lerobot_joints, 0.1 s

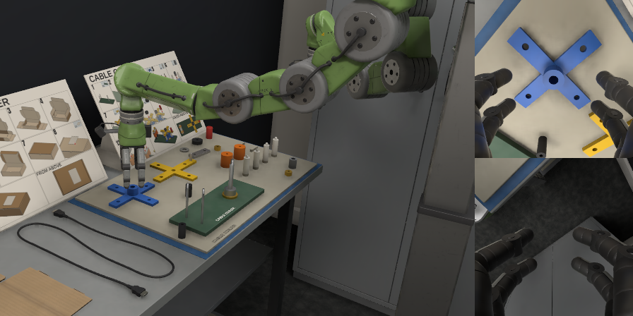R joints 45 -23 76 60 119 150 118, 356 -472 160, 1 0 -100, 71 -71 1, 40, tips 19 -28 147, 18 28 147, -18 27 146, -18 -28 147. L joints -7 39 17 36 144 112 -82, 651 128 75, 0 0 -100, 61 -79 0, 87, tips 18 52 147, 18 -52 147, -18 -52 147, -18 52 147. Torso joints 783. Base. Camera -95 1259 737, 34 -85 -41, -91 -40 7
{"right_j1.pos": 45.2, "right_j2.pos": -22.7, "right_j3.pos": 76.2, "right_j4.pos": 60.4, "right_j5.pos": 118.5, "right_j6.pos": 149.8, "right_j7.pos": 118.1, "right_grip.pos": 32, "right_thumb_x.pos": 18.8, "right_thumb_y.pos": -28.2, "right_thumb_z.pos": 147.0, "right_index_x.pos": 18.4, "right_index_y.pos": 27.8, "right_index_z.pos": 146.9, "right_middle_x.pos": -18.4, "right_middle_y.pos": 27.5, "right_middle_z.pos": 146.3, "right_ring_x.pos": -18.4, "right_ring_y.pos": -27.7, "right_ring_z.pos": 146.6, "left_j1.pos": -6.8, "left_j2.pos": 39.2, "left_j3.pos": 16.7, "left_j4.pos": 36.2, "left_j5.pos": 143.6, "left_j6.pos": 112.0, "left_j7.pos": -82.1, "left_grip.pos": 69, "left_thumb_x.pos": 18.4, "left_thumb_y.pos": 51.6, "left_thumb_z.pos": 146.6, "left_index_x.pos": 18.4, "left_index_y.pos": -51.6, "left_index_z.pos": 147.0, "left_middle_x.pos": -18.4, "left_middle_y.pos": -51.6, "left_middle_z.pos": 147.0, "left_ring_x.pos": -18.4, "left_ring_y.pos": 51.6, "left_ring_z.pos": 147.0, "t1.pos": 783.3, "forward.pos": 0.0, "left.pos": 0.0, "turn_left.pos": 0.0}

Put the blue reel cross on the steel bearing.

{"right_j1.pos": 45.2, "right_j2.pos": -22.9, "right_j3.pos": 77.5, "right_j4.pos": 59.7, "right_j5.pos": 117.9, "right_j6.pos": 150.7, "right_j7.pos": 117.4, "right_grip.pos": 32, "right_thumb_x.pos": 18.9, "right_thumb_y.pos": -27.9, "right_thumb_z.pos": 147.0, "right_index_x.pos": 18.4, "right_index_y.pos": 28.4, "right_index_z.pos": 146.9, "right_middle_x.pos": -18.4, "right_middle_y.pos": 27.2, "right_middle_z.pos": 146.4, "right_ring_x.pos": -18.4, "right_ring_y.pos": -27.5, "right_ring_z.pos": 146.5, "left_j1.pos": -6.8, "left_j2.pos": 39.3, "left_j3.pos": 16.6, "left_j4.pos": 36.4, "left_j5.pos": 143.4, "left_j6.pos": 112.4, "left_j7.pos": -82.5, "left_grip.pos": 70, "left_thumb_x.pos": 18.4, "left_thumb_y.pos": 51.8, "left_thumb_z.pos": 146.9, "left_index_x.pos": 18.4, "left_index_y.pos": -52.4, "left_index_z.pos": 146.9, "left_middle_x.pos": -18.4, "left_middle_y.pos": -52.4, "left_middle_z.pos": 146.9, "left_ring_x.pos": -18.4, "left_ring_y.pos": 52.4, "left_ring_z.pos": 146.9, "t1.pos": 778.3, "forward.pos": -0.1, "left.pos": 0.0, "turn_left.pos": 0.0}
